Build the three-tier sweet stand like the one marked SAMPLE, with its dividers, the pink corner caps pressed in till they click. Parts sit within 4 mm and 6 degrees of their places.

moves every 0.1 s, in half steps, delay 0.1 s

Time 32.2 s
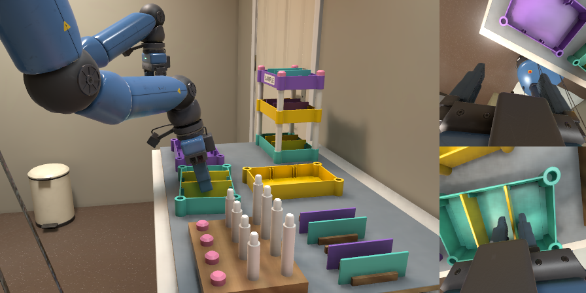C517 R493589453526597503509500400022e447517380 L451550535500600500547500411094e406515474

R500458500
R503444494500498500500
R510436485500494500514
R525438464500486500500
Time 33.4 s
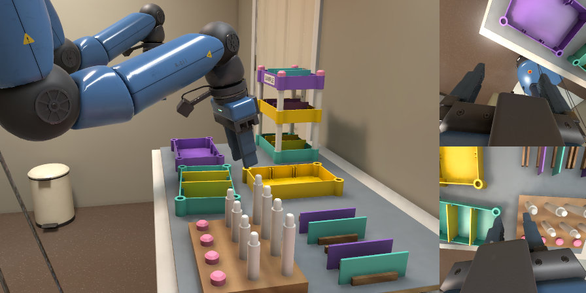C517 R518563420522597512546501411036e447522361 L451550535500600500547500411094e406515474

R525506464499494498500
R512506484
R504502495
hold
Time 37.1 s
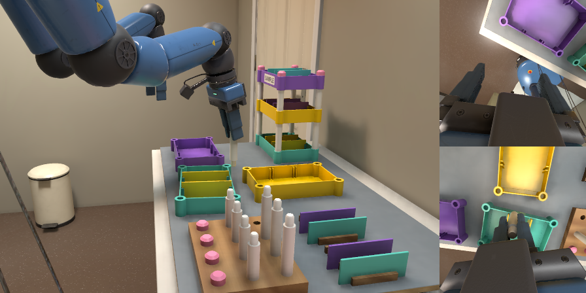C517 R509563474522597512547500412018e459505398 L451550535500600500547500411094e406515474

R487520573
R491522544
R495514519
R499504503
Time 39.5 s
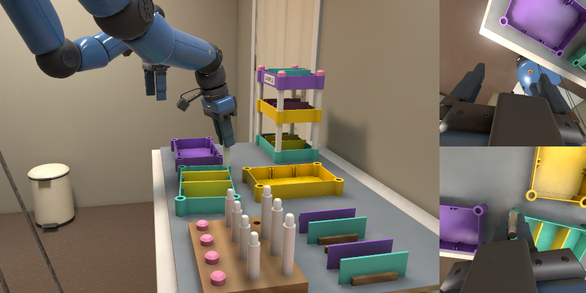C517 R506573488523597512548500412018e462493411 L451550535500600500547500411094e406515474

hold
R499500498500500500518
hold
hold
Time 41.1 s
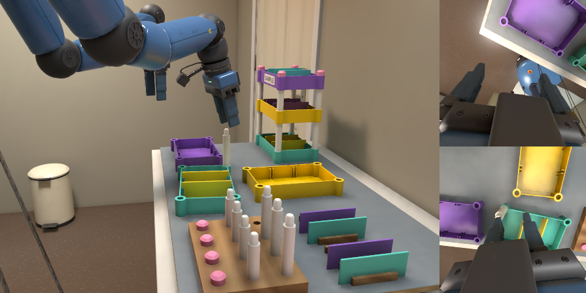C517 R509557472524596512544500410036e459507395 L451550535500600500547500411094e406515474

R521504397500512500500
R520504400498512501500
R519506401498512501500
R520508400500512500500
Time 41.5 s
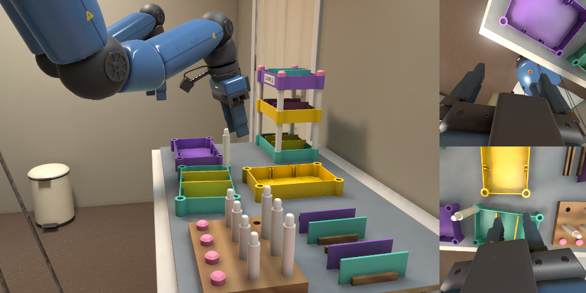C517 R514558450524597510536501407036e455515379 L451550535500600500547500411094e406515474

R519508398499514498500
R519508398497514499500
R520508400498512501500
R520510400500510500500
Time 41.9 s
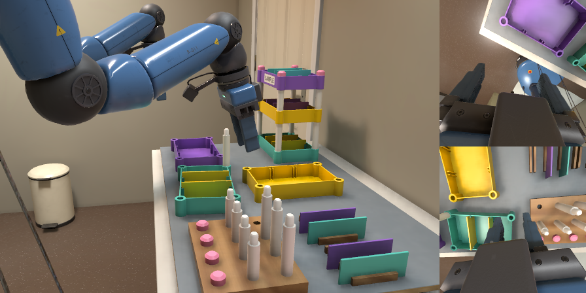C517 R518559428525597507526500404036e451520366 L451550535500600500547500411094e406515474

R519512401500510500500
R518512404499508498500
R516514421499506498500
R512516445
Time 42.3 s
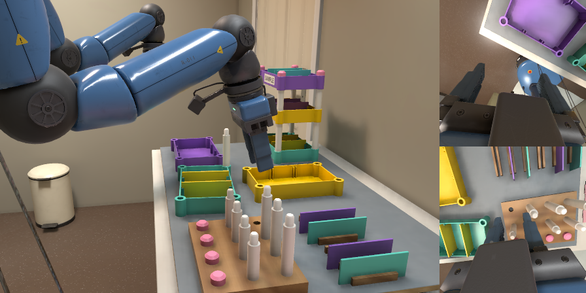C517 R522562407525597506521501402036e445522357 L451550535500600500547500411094e406515474

R507512468498502501500
hold
hold
hold
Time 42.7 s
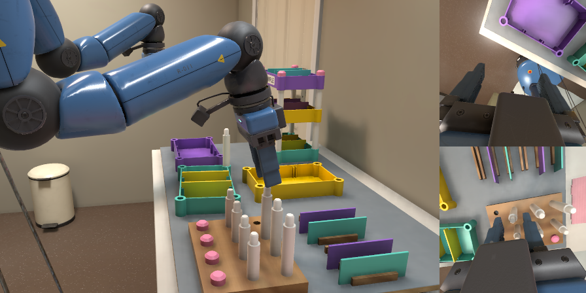C517 R523564403525597505520500402036e444522356 L451550535500600500547500411094e406515474

hold
R500518500
R500536500
R500552500
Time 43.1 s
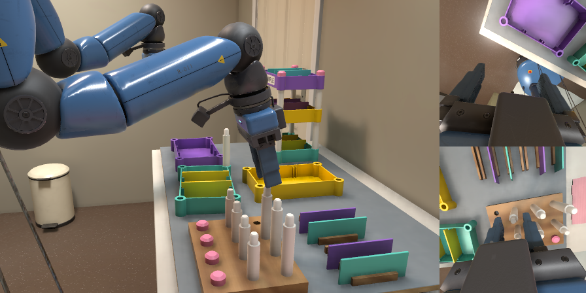C517 R523567403525597505520500402036e444523355 L451550535500600500547500411094e406515474

R500558500
R500546500502502499500
R500528500
R500512500
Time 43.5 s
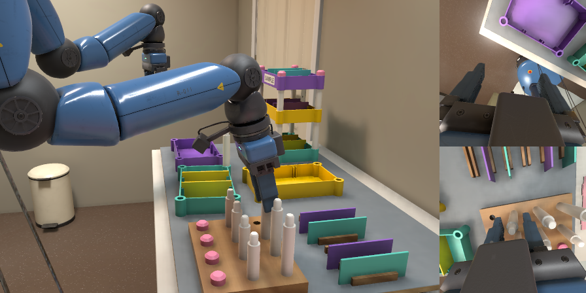C517 R523578403525597505519500402036e443523355 L451550535500600500547500411094e406515474

hold
hold
R500500500499500498464
hold
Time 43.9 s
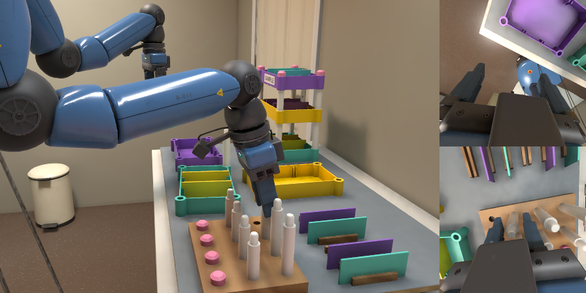C517 R523578403526596505519500402036e443523355 L451550535500600500547500411094e406515474

hold
hold
hold
hold
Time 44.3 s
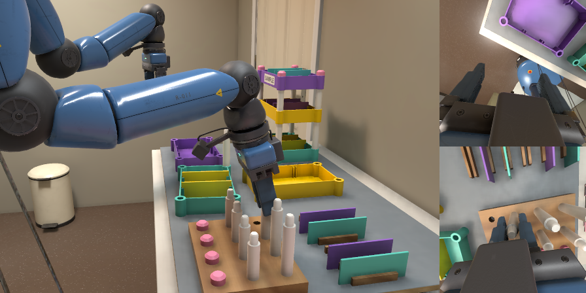C517 R523578403526596505519500402018e443523355 L451550535500600500547500411094e406515474

hold
hold
R500490500
R500472500
R500462500
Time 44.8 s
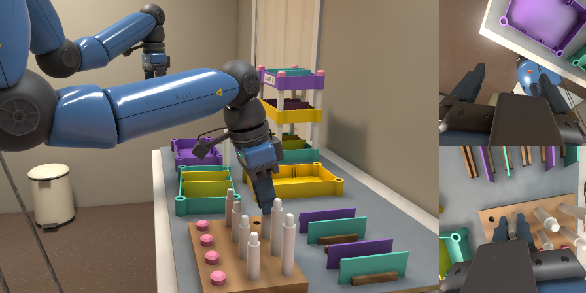C517 R524577403526596505519500402018e443523355 L451550535500600500547500411094e406515474

R498464501
R492468518
R482472548
R473478573
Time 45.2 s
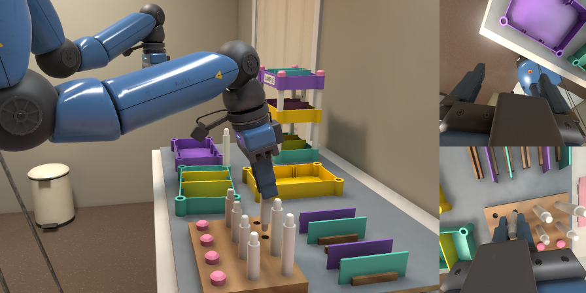C517 R522569406526596505519500402018e444522356 L451549535500600500547500411094e406515474

R467482591501498502500
R462486598
R462490598
R468498584
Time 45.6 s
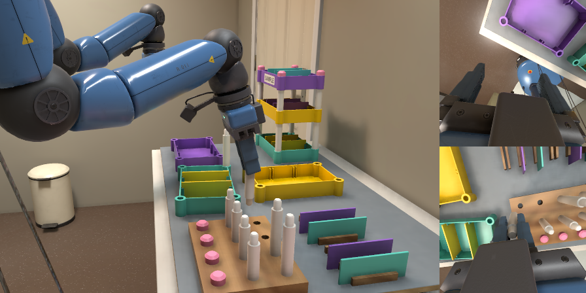C517 R514565429526596505520500402018e448521365 L451550535500600500547500411094e406515474

R477506560
R487510533500500500500
hold
hold
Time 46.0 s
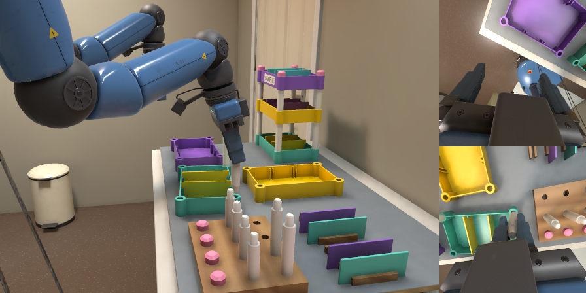C517 R511567438526596505520500402018e449519370 L451550535500600500547500411094e406515474

hold
hold
R500512500
R500524500
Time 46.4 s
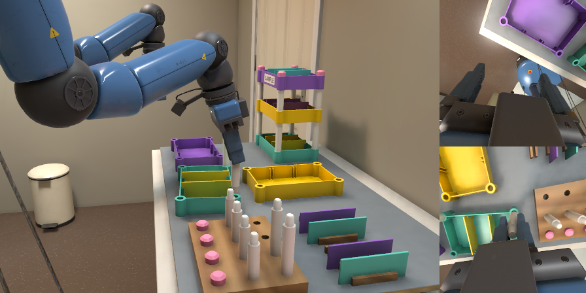C517 R511567438526596505520500402018e449519370 L451550535500600500547500411094e406515474

R500526500
R500522500
R499514498
R499508498
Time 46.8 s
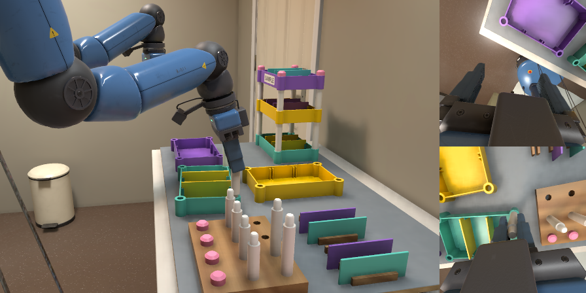C517 R511573438526597505520500402018e449520370 L451550535500600500547500411094e406515474

hold
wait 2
R500500500500500500518
hold
hold
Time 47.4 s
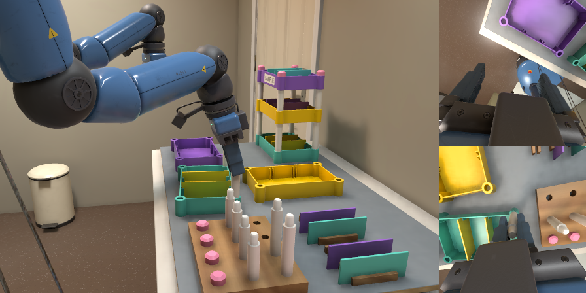C517 R511573438526596505520500402018e449520370 L451550535500600500547500411094e406515474

hold
hold
hold
R498488501
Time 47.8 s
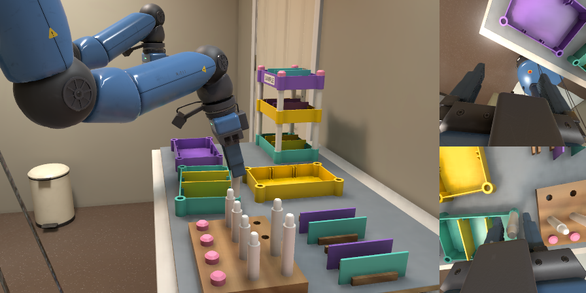C517 R511573438526596505520500402036e449520370 L451550535500600500547500411094e406515474

R498468501
R500448500
R499434498
R502438492
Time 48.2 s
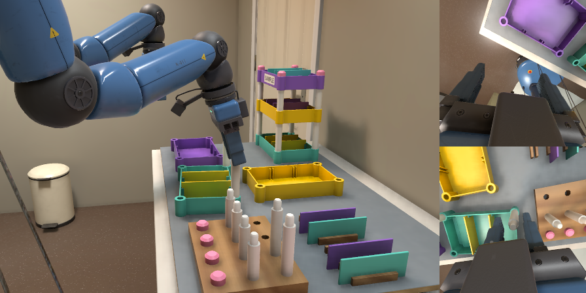C517 R510561438526596506520500402036e450519370 L451550535500600500547500411094e406515474

R507458480499500503500
R514480457499500505500
R521494430498500508500
R527502412498500508500
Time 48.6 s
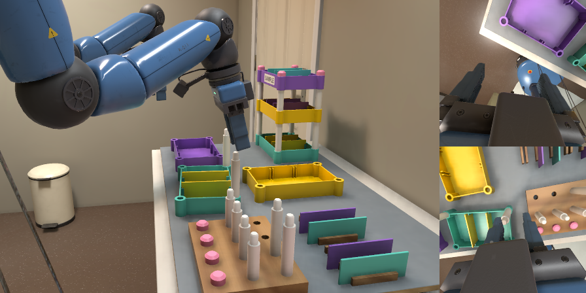C517 R513557429522597505520500402036e450520367 L451550535500600500547500411094e406515474

R528506405499500510500
R528508405497500511500
R528510405497500511500
R529514407497500511500
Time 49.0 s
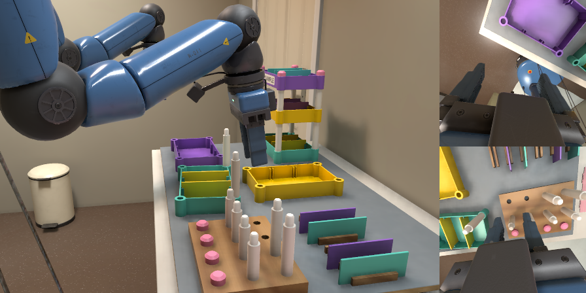C517 R520559408514599504520501402036e449521360 L451549535500600500547500411094e406515474

R528516409496500509500
R525518423497500506500
R517520446
R510516469498502501500
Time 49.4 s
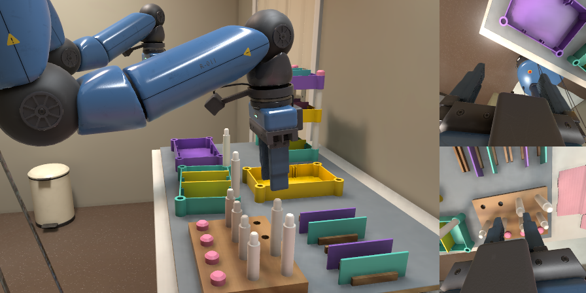C517 R525563391509600502520501402036e449522356 L451550535500600500547500411094e406515474

hold
R499500498
hold
hold
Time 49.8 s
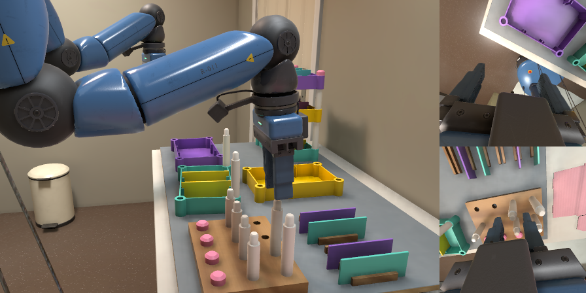C517 R525564390509600502519500402036e449522356 L451550535500600500547500411094e406515474

R500518500
R500538500
R501552502
R501556502
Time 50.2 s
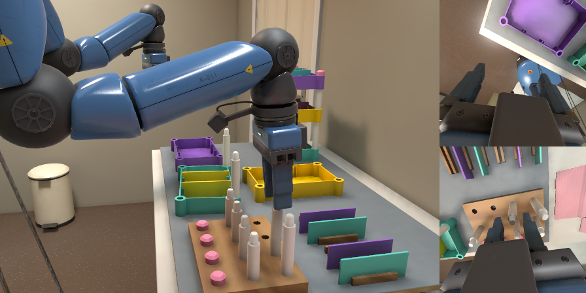C517 R525571390509600502519500402036e448522355 L451550535500600500547500411094e406515474

R500546500
R500530500
R500514500
hold
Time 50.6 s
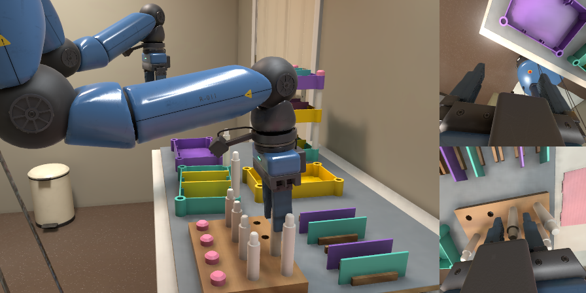C517 R526579390509600502519500402036e448522355 L451550535500600500547500411094e406515474

hold
R500498500500498500464
hold
hold
hold
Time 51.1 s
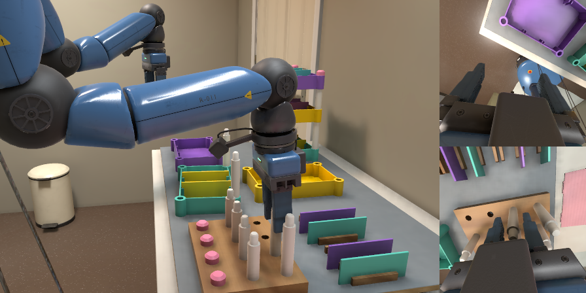C517 R526578390509600502520500402035e448522355 L451550535500600500547500411094e406515474

hold
hold
R500496500
R500482500
